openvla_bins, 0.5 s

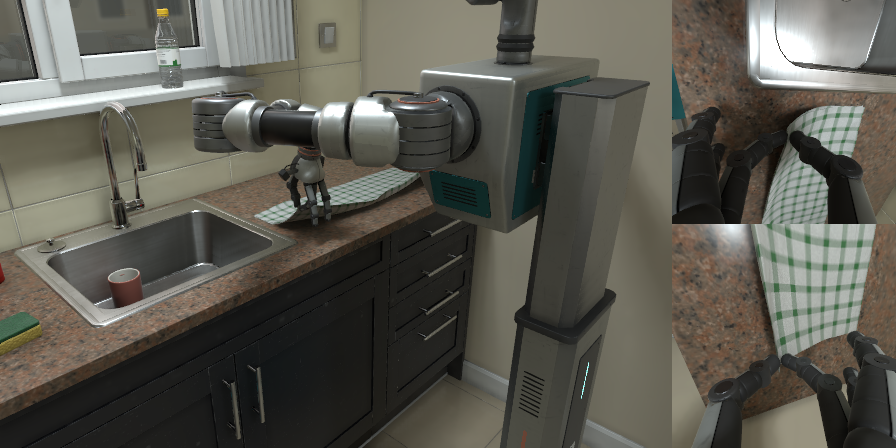R 341 -230 1797, -21 80 57, -69 -53 49, 0, tips 0 -13 144, 23 77 145, 0 4 147, -23 78 145. L -91 -50 1390, -16 83 54, -70 -48 53, 0, tips 0 16 144, 23 -78 145, 0 -2 146, -23 -77 145. Base. Camera 750, -2 -92 -39

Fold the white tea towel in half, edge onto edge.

170 179 107 117 133 117 0 128 128 128 128 128 128 128 128 128 128 128 128 169 179 107 116 133 117 0 128 128 128 128 128 128 128 128 128 128 128 128 128 128 128
